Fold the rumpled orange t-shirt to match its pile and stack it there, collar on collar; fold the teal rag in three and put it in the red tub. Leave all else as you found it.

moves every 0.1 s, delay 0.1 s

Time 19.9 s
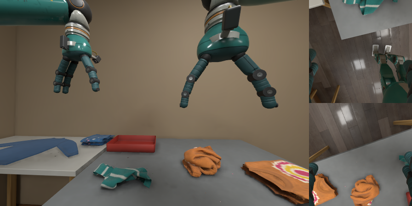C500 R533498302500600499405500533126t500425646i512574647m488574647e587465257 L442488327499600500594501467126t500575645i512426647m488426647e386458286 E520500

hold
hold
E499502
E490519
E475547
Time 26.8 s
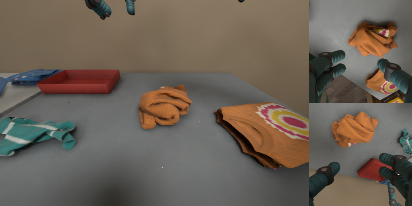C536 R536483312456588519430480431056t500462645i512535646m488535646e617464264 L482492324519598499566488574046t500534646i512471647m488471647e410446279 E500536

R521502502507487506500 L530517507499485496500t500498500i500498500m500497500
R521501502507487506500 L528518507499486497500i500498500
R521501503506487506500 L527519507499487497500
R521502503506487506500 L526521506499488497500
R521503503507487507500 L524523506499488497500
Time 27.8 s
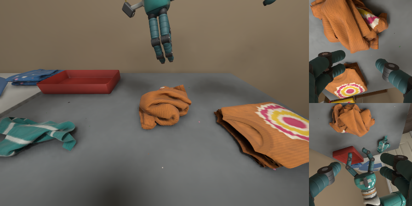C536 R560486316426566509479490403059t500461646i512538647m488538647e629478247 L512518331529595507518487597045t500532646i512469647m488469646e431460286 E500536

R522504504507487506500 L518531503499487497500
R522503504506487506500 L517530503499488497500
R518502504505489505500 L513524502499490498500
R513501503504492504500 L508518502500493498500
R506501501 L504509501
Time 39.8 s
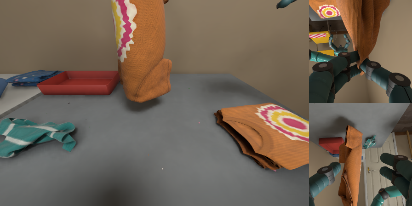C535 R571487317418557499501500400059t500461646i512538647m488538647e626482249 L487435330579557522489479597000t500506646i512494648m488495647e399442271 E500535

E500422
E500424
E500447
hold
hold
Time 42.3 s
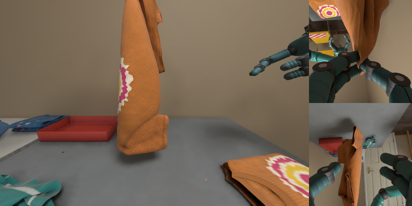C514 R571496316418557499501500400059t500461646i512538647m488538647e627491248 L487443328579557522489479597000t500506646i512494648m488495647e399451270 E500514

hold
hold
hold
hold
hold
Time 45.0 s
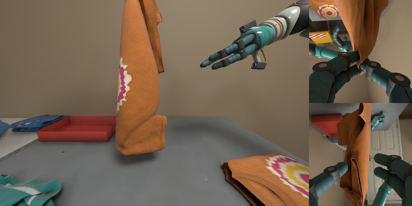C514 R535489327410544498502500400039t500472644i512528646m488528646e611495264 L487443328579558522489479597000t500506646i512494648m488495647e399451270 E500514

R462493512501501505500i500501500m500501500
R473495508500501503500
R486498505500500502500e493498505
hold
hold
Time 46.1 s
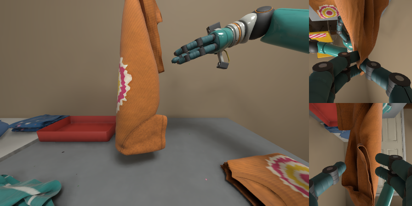C514 R514487332407537498502500400044t500469646i512530647m488530647e598497273 L487443328579557522489479597000t500506646i512494648m488495647e399451270 E500514

R477508501500501500500
R477509500
R479508501
R487505501
R495502500
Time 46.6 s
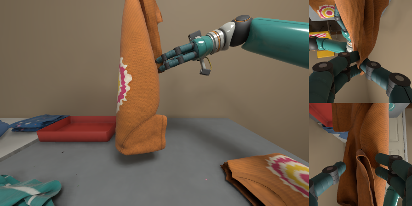C514 R502491333407537499501500400044t500469646i512530647m488530647e592499275 L488443328579557522489479597000t500506646i512494648m488495647e399451270 E500514

hold
hold
Rt500501500i500499500m500499500
Rt500505500i500495500m500495500
hold
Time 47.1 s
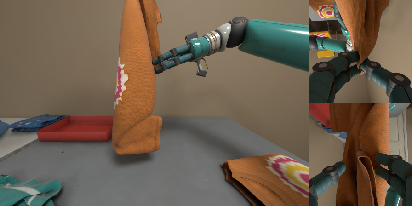C514 R502491333407537499501500400044t500469646i512530647m488530647e592500275 L488443328579557522489479597000t500506646i512494648m488495647e399451270 E500514

Rt500505500i500495500m500495500
Rt500505500i500495500m500495500
Rt500505500i500495500m500495500
Rt500505500i500495500m500495500
Rt500505500i500495500m500495500
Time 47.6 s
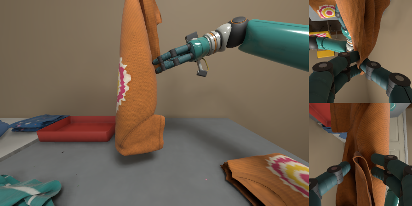C514 R502491333407537499501500400028t500477646i512522646m488522646e592500275 L488443328579557522489479597000t500506646i512494648m488495647e399451270 E500514

Rt500505500i500495500m500495500
Rt500505500i500495500m500495500
Rt500505500i500495500m500495500
Rt500505500i500495500m500495500
Rt500505500i500495500m500495500
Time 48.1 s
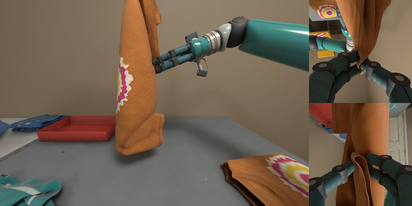C514 R502491333407537499501500400013t500485646i512515647m488515647e592500275 L488443328579557522489479597000t500506646i512494648m488495647e399451270 E500514

Rt500505500i500495500m500495500
Rt500505500i500495500m500495500
Rt500505500i500495500m500495500
Rt500505500i500495500m500495500
Rt500505500i500495500m500495500
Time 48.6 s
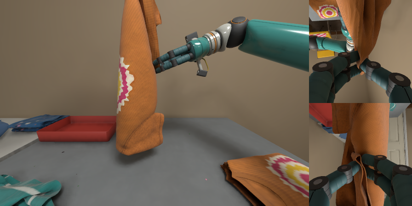C514 R502491333407537499501500400001t500491646i512509647m488509647e592500275 L488443328579557522489479597000t500506646i512494648m488495647e399451270 E500514

Rt500506500i500494500m500494500
Rt500506499i500493499m500494499
Rt500504498i500496498m500497498
Rt500518491i500486493m500486493
Rt500529482i500477487m500477487
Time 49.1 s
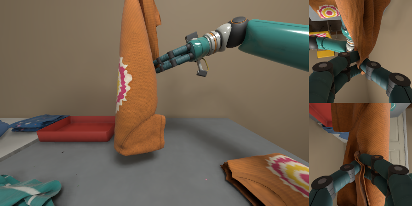C514 R502491333407537499501500400000t500494647i512506648m488506647e592500275 L488443328579557522489479597000t500506646i512494648m488495647e399451270 E500514

Rt500535475i500471483m500471483
Rm500472484
hold
Rt500533476
hold
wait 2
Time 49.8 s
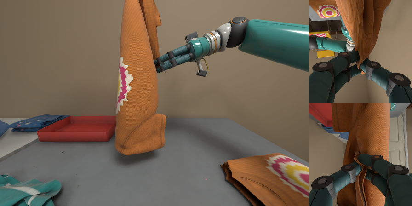C514 R502491333407537499501500400000t500495646i512506647m488505647e592500275 L488443328579557522489479597000t500506646i512494648m488495647e399451270 E500514

hold
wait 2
R508493500501501497500 L497501500500500499500
R516485499503502493500 L493503500
R522476497505503490500 L490506500499501498500
R526471497507504487500e520466497 L489509500498501497500
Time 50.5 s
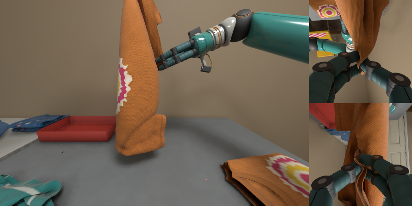C514 R505488333409542501500502400000t500495646i512506647m488505647e595496275 L486444328579557522488479597000t500506646i512494648m488495647e397452269 E500514

R526468497507505486500e519462497 L489511500498501496500
R523466496507505486500e513462497 L490511500498502496500
R518467495507505486500 L492512500499502497500
R513466495507504486500 L495512500499501497500
R508468496507505485500 L497515501498501497500
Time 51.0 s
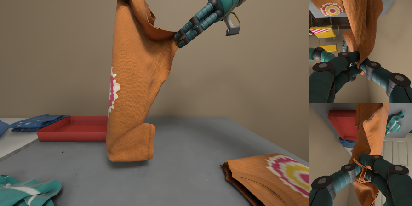C514 R518472331423562516493517402000t500495646i512506647m488505647e603477273 L481449328583552518490483598000t500506646i512494648m488495647e393458268 E500514

R503467496508505485500 L498515501498501497500
R499466494508505485500 L500515500498502496500
R497465493508506485500 L502516500498502496500
R495465493509506485500 L504518500498502496500
R493465493509505485500 L505519500498502496500
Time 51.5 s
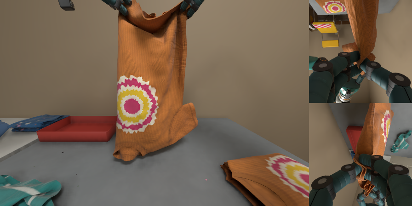C514 R521454329445577532491533406000t500495646i512505647m488505647e598457274 L480457328587547514491487599000t500506646i512494648m488496647e390465267 E500514

R490466493509505485500 L507520501498501496500
R487467493508506485500 L508520501498501496500
R487473493507505487500 L507517500498501497500
R489480495505503491500 L505513500499501498500
R495489498503502496500 L504508500
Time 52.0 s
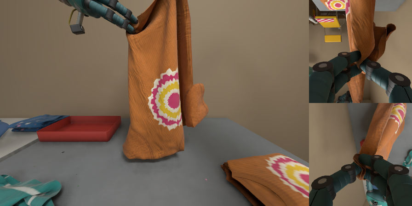C514 R515436325473582550494551414000t500495646i512505647m488505647e583436273 L484468328591541510493492599000t500506646i512494648m488496647e390474268 E500514

hold
hold
hold
hold
hold
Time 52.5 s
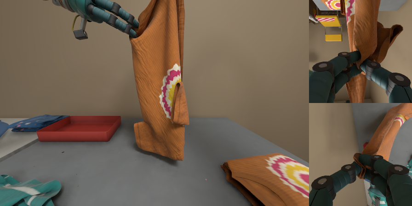C514 R514434325476582552494552415000t500495646i512505647m488505647e582435273 L485470328591540510493492599000t500506646i512494648m488496647e390475268 E500514

Lt500472481i500523486m500520488
Lt500494493i500503495m500501496
Lt500518499i500482499m500481500
Lt500525500i500477499m500475500
Lt500528501i500474500m500473501
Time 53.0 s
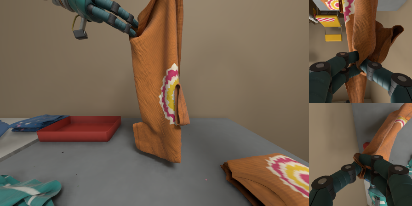C514 R514434325475582552494552415000t500495646i512505647m488505647e582435273 L485470328591540510493492599000t500508644i512491646m488492645e390475268 E500514

Lt500515501i500486500m500486501
Lt500504500i500495500m500495500
hold
Lm500501500
hold
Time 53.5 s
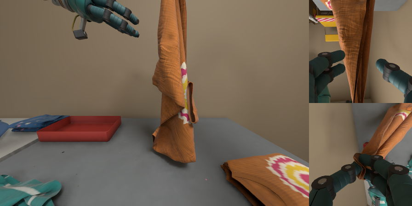C514 R514434325475582552494552415000t500495646i512505647m488505647e582435273 L485470328591541510493492599045t500532645i512469646m488469646e390475268 E500514

hold
L498500500
L491500500
L482500499
L474500498
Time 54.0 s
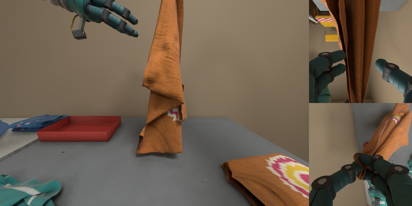C514 R514434325475582552494552415000t500495646i512505647m488505647e582435273 L483470329591541510493491599045t500531645i512470646m488470646e389475267 E500514

L471500498
L478503499499501500500
L487508500498501500500
R500500500 L494517500498501500500
L496526500498502500500
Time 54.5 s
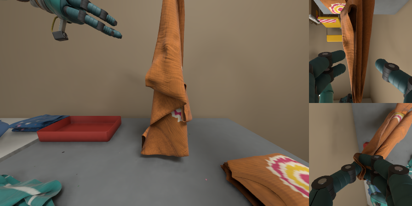C514 R514434325475582552494552415000t500495646i512505647m488505647e582435273 L471472328591541508494493600045t500531645i512470646m488470646e384477262 E500514

L497535501498502500500
L498541501498501500500
L499537500498501500500
L499528500
L500515500
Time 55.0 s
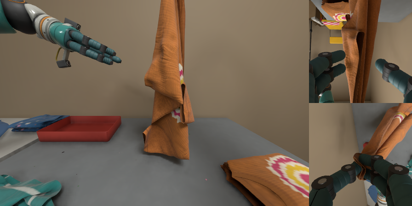C514 R514434325475582552494552415000t500495646i512505647m488505647e582435273 L470489328591541504497497600045t500531645i512470646m488470646e383485261 E500514

hold
hold
L500500500
hold
hold
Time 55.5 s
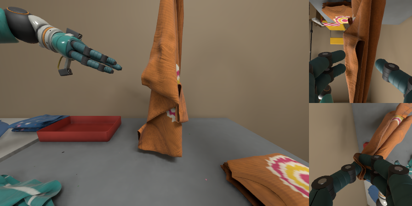C514 R514434325475582552494552415000t500495646i512505647m488505647e582435273 L470493328591541504497497600045t500531645i512470646m488470646e383487261 E500514

hold
hold
hold
hold
hold
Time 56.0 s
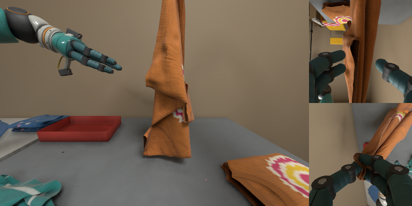C514 R514434325475582552494552415000t500495646i512505647m488505647e582435273 L470493328591541504497497600045t500531645i512470646m488470646e383487261 E500514

hold
hold
hold
hold
hold
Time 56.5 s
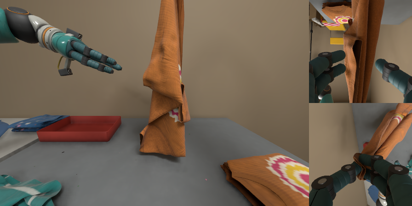C514 R514434325475582552494552415000t500495646i512505647m488505647e582435273 L470493328591541504497497600045t500531645i512470646m488470646e383487261 E500514

hold
hold
hold
hold
hold
